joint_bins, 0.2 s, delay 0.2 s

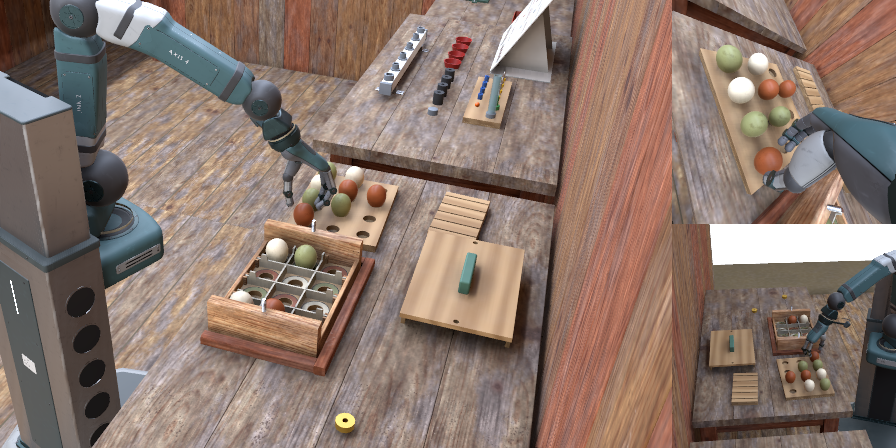R joints 52 -6 127 27 -15, 321 -323 70, -18 -3 -98, 76 -64 -12, 44, tips 15 17 125, 21 76 125, 4 76 125. Torso joints 469. Base. Camera -700 -1158 858, 68 50 -54, 62 -78 6

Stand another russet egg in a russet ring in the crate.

128 129 129 126 128 117 128 128 128 128 128 128 128 128 128 128 128 128 128
